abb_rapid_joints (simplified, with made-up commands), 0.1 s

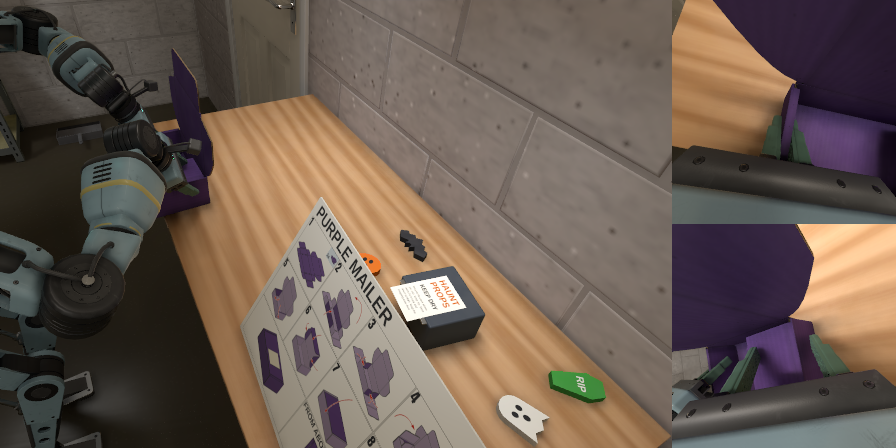R joints 81 32 -65 113 -135 70 -103, 530 -41 80, 45 43 -78, 2 -88 -47, 70. L joints 99 45 -91 118 41 -78 80, 521 181 41, 50 1 -86, 1 -100 0, 9. Torso joints 397. Base. Camera 419 -890 677, 39 63 -67, 88 -48 6
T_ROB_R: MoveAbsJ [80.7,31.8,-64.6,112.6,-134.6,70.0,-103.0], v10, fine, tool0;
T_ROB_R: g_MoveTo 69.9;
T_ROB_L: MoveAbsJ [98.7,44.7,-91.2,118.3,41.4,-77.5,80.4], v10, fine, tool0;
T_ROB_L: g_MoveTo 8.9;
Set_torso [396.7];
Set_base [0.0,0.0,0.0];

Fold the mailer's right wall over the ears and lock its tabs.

T_ROB_R: MoveAbsJ [84.0,27.3,-70.4,111.3,-141.8,79.8,-101.2], v300, fine, tool0;
T_ROB_R: g_MoveTo 66.9;
T_ROB_L: MoveAbsJ [98.7,44.5,-91.3,118.0,41.5,-77.4,80.4], v20, fine, tool0;
T_ROB_L: g_MoveTo 0.0;
